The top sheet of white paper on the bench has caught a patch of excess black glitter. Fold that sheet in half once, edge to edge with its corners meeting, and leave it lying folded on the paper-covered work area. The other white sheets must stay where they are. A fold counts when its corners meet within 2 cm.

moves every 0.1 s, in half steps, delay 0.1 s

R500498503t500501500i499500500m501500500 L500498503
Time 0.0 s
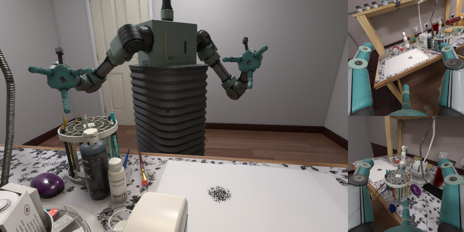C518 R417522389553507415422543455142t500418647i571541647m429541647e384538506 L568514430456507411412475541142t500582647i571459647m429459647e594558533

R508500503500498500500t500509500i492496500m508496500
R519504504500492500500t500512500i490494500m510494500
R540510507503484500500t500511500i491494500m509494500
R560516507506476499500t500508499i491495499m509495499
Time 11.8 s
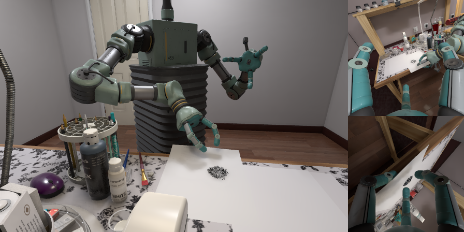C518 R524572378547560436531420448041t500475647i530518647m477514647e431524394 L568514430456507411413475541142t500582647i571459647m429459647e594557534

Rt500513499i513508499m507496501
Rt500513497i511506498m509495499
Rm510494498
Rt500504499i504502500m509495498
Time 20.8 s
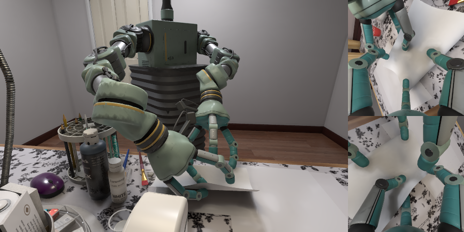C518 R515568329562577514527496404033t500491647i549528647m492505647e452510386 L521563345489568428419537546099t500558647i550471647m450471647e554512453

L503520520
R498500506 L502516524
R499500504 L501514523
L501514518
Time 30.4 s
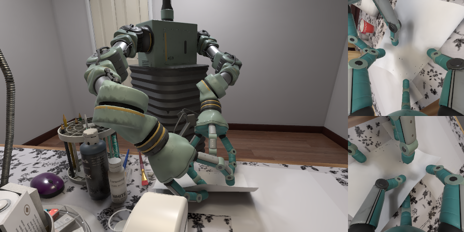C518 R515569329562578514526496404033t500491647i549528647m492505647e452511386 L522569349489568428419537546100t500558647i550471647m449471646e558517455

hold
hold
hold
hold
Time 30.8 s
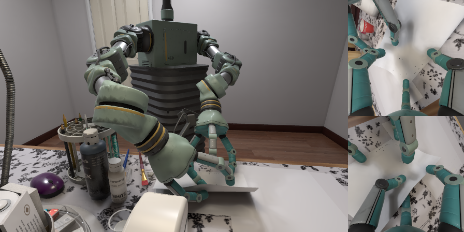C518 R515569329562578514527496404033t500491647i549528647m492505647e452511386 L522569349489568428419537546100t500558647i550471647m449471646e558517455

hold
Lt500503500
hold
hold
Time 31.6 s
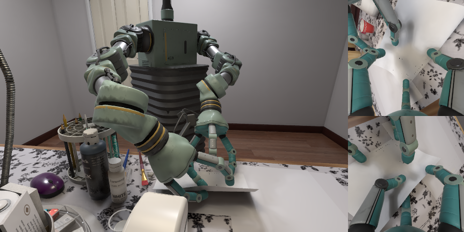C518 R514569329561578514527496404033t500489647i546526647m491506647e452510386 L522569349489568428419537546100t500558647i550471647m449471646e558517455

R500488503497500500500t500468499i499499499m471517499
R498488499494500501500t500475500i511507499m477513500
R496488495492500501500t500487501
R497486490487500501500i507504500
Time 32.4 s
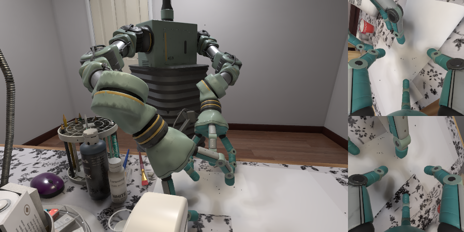C518 R514566324560580505527485405088t500448647i545526647m454526646e449509386 L522569349489568428419537546100t500559647i550471647m449471646e558517455

R466438495480500503500 L496472505e503474492
R454424501483500503500 L480464507495500496500t500499500e500474493
R455424507486500502500 L461464513491500496500t500498500e494478491
R464440506489500502500 L441474516488500493500e480486490
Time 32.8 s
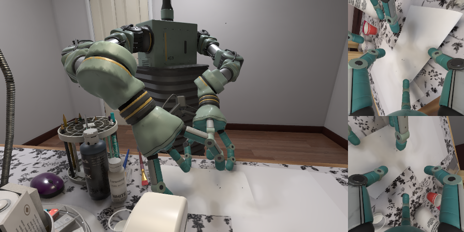C518 R506553323558581494527474407088t500448647i545526647m454526646e433503386 L518564350490566426420539545101t500560647i550471647m449471646e559513454

R476458505493500500500 L434480516484500491500e470488490
R488478503 L441488513487502491500t500499500
L456492512490502493500
L478496509e482496494
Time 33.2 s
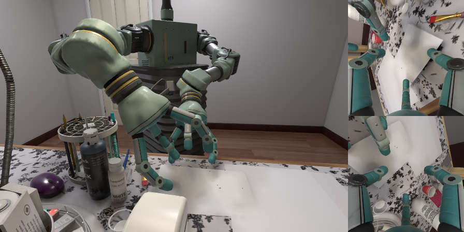C518 R503548323558581491527471408088t500448647i545526647m454526646e429501387 L508562351493561421422546543100t500559647i550471647m449471646e555511453

L492496507
hold
hold
hold
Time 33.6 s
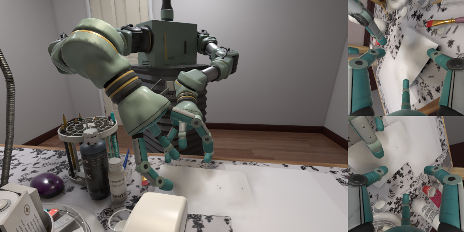C518 R503548323558581492527471408088t500448647i545526647m454526646e429501387 L506562352494560420423548542100t500558647i550471647m449471646e554510452

hold
R500496503
R500496500
hold
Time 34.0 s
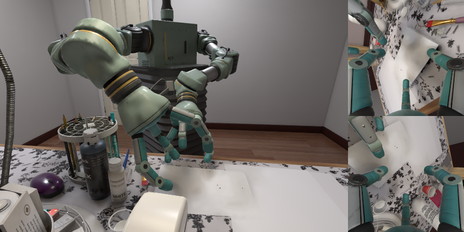C518 R503548323558581492527471408088t500448647i545526647m454526646e429501387 L506562352493560420423548542100t500558647i550471647m449471646e554510452

hold
L499496504
hold
hold
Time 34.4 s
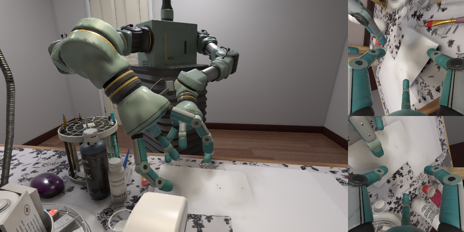C518 R503548322558581492527471408088t500448647i545526647m454526646e429501387 L506562352493560420423548542100t500558647i550471647m449471646e554510452

hold
L500496503
hold
hold
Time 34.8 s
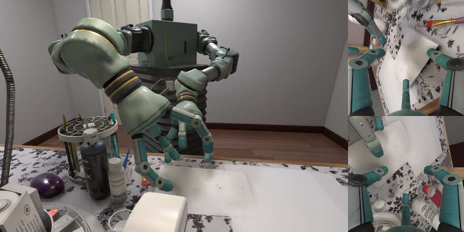C518 R503548322558581492527471408088t500448647i545526647m454526646e429501387 L506561352494560420423548542100t500558647i550471647m449471646e554510452

hold
hold
hold
hold
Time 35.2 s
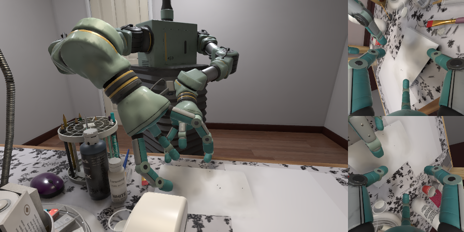C518 R503548322558581492527471408088t500448647i545526647m454526646e429501387 L506561352493560420423548542100t500558647i550471647m449471646e554510452

hold
hold
hold
hold
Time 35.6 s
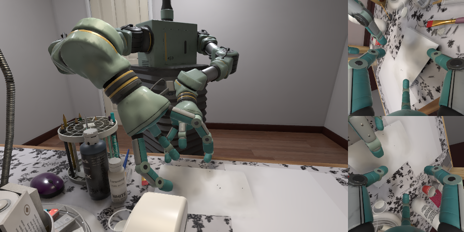C518 R503548322558581492527471408088t500448647i545526647m454526646e429501387 L506561352493560420423548542100t500558647i550471647m449471646e554510452

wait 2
L499500502497496500500e485498497
L497504498497494500500e476492495
L497510498497494500500e473490493
L499514502e478498493
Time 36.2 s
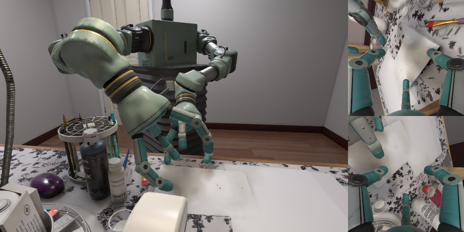C518 R503548322558581492527471408088t500448647i545526647m454526646e429501387 L506562351495559419422548540100t500558647i550471647m449471646e553510452

L502518507e488504499
L504518508e492508501
L504518508e492508501
L501514508e492508501
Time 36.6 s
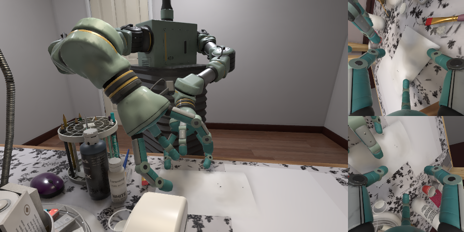C518 R503548322558581492527471408088t500448647i545526647m454526646e429501387 L506567351496559419421548539100t500558647i550471647m449471646e551509451

L500502507
L496486505
L499472502500498500500
L502462501
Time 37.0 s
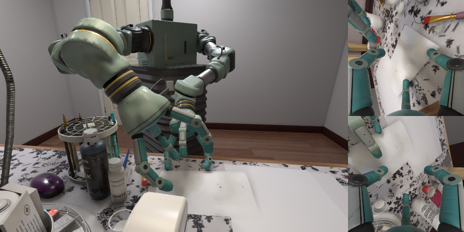C518 R503548322558581492527471408088t500448647i545526647m454526646e429501387 L506567352496559419421548539100t500558647i550471647m449471646e551509451

L524468498499500504500
L551482495501500513500
L579494491501500518500
L586496491502500521500
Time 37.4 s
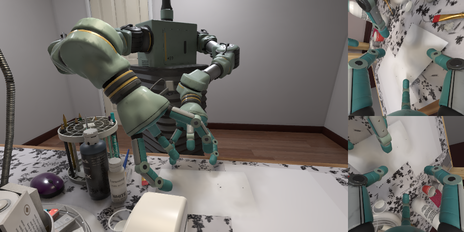C518 R502548322558581492527471408088t500448647i545526647m454526646e429501387 L514562350493559420418542538100t500558647i550471647m449471646e559506452

L582500493500500520500
L567504497501500516500
L540516502500500510500
L518524506
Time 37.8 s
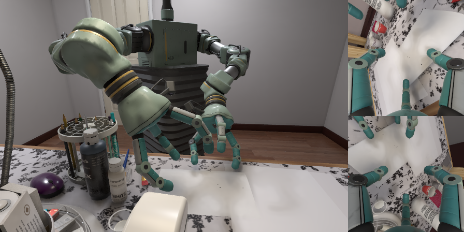C518 R503548322558581492527471408088t500448647i545526647m454526646e429501387 L527564348487558420414533539100t500558647i550471647m449471646e568509455

L501526508
L501520508
L500504507
L501490506
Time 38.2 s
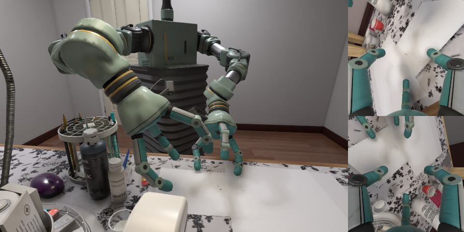C518 R502548322558581492527471408088t500448647i545526647m454526646e429501387 L527568349486558420414533539099t500558647i550471647m450470646e567512456

L499486504
hold
hold
hold
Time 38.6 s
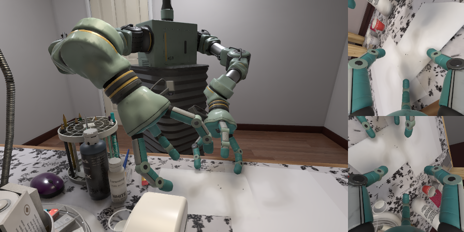C518 R503548322558581492527471408088t500448647i545526647m454526646e429501387 L527567349486558420414533539100t500558647i550471647m450471646e568511456

L501480506t500507500i507496500m494497500
L501462506t500509500i508495500m492495500
L503442517m493496500
L502432531503500500500
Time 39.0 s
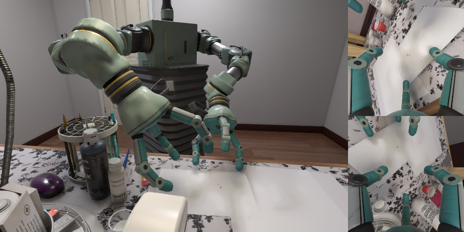C518 R503548322558581492527471408088t500448647i545526647m454526646e429501387 L527563349486558420414533539113t500565647i556468647m444468647e569509456

L503426554506500499500
L503428574508502499500
L505434591511502498500
L506440596513502499500
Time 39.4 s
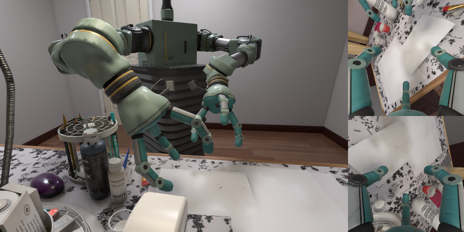C518 R503548322558581492527471408088t500448647i545526647m454526646e429501387 L528550360486561422414532540117t500567647i558466647m442467647e579498458

L507448589514502498500
L505454578513500499500
L502466558510500500500
L502476541507500500500
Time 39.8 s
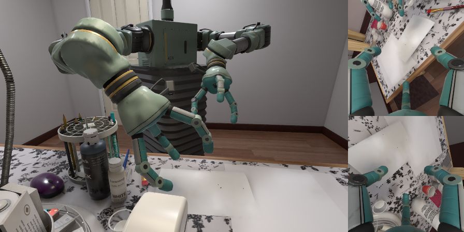C518 R503548322558581492527471408088t500448647i545526647m454526646e429501387 L529540376486567427415529543117t500567647i558466647m442467647e589486462

L501486523
hold
hold
hold
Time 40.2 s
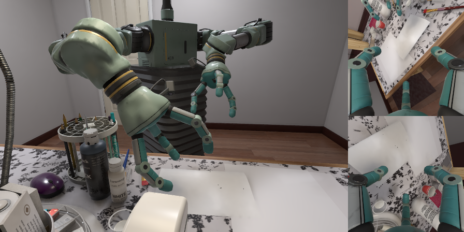C518 R503548322558581492527471408088t500448647i545526647m454526646e429501387 L529538379486569429415528544117t500567647i558466647m442467647e591482464

hold
hold
L500498503
hold
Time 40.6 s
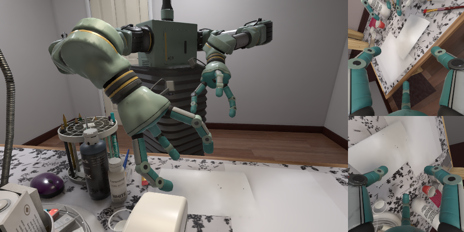C518 R503548322558581492527471408088t500448647i545526647m454526646e429501387 L529538379486569429415528544117t500567647i558466647m442467647e591482464

hold
hold
hold
hold
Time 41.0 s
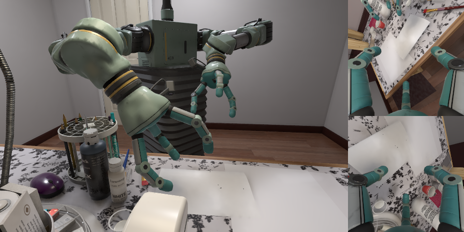C518 R503548322558581492527471408088t500448647i545526647m454526646e429501387 L529539379486569429415528544117t500567647i558466647m442467647e591482464

done
